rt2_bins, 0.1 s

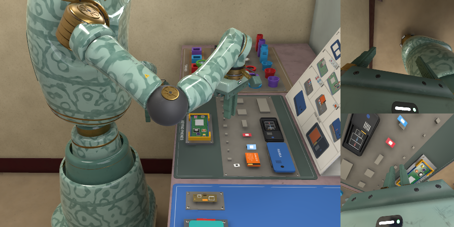R 476 -197 868, -2 -1 -100, -61 -79 2, 14. L 169 309 570, -1 -1 -100, 1 -100 1, 110. Base. Camera 366 -1147 1433, -6 86 -51, 100 5 -4

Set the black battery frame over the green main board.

0 146 126 125 127 127 96 224 128 128 128 128 128 128 0 128 128 128
